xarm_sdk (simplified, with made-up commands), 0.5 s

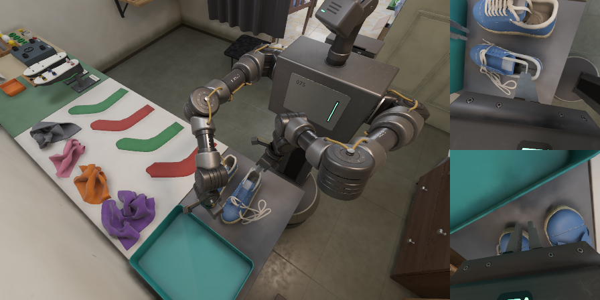R 614 -101 65, 0 0 -100, -17 -99 0, 14. L 373 -47 140, 27 -24 -93, -96 -7 -26, 0. Base. Camera 767 148 920, -41 -39 -83, -65 76 -4
right.set_servo_cartesian([613.5, -100.7, 65.0, -179.9, -0.2, -9.8])
right.set_gripper_position(104)
left.set_servo_cartesian([372.8, -47.4, 139.9, -164.4, -14.4, -90.0])
left.set_gripper_position(0)
base.move(0.0, 0.0, 0.0)

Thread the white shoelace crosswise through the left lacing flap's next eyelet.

right.set_servo_cartesian([597.1, -51.4, 110.8, -180.1, 0.0, -39.5])
right.set_gripper_position(259)
left.set_servo_cartesian([372.5, -47.1, 140.0, -164.3, -14.5, -90.0])
left.set_gripper_position(2)
